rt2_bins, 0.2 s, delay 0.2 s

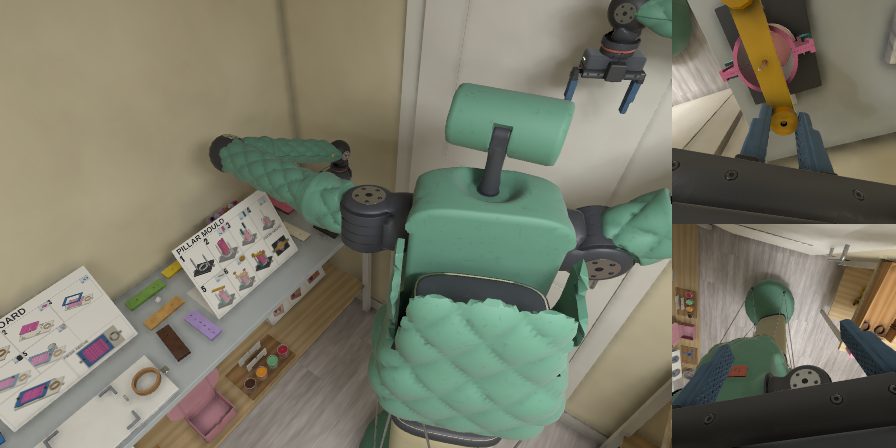R 347 -235 782, 0 0 -100, 0 -100 0, 110. L 715 456 136, -1 0 -100, 84 54 -1, 25. Base. Camera -651 135 1289, 70 18 -69, 21 -98 -4

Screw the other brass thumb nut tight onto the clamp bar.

0 128 128 128 128 128 128 0 128 128 128 127 127 44 254 128 128 128
